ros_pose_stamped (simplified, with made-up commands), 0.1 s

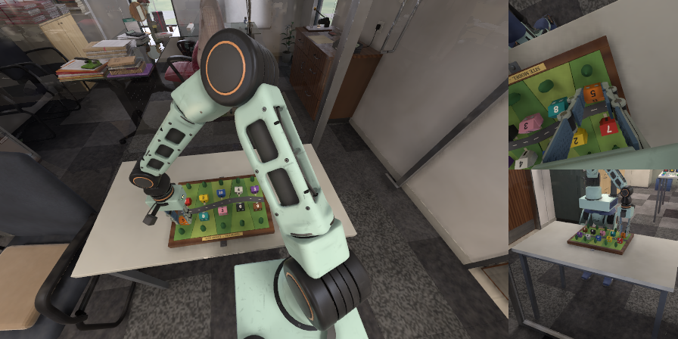R 307 360 778, -1 -1 -100, 8 100 -1, 33. Base. Camera -4 126 1413, 63 -8 -77, -12 -99 0
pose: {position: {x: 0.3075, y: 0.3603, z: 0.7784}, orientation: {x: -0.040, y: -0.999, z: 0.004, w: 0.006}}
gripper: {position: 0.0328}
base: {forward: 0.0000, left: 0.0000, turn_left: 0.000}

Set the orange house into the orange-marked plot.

pose: {position: {x: 0.3085, y: 0.3602, z: 0.7784}, orientation: {x: -0.040, y: -0.999, z: 0.005, w: 0.006}}
gripper: {position: 0.0460}
base: {forward: -0.0001, left: 0.0002, turn_left: 0.000}
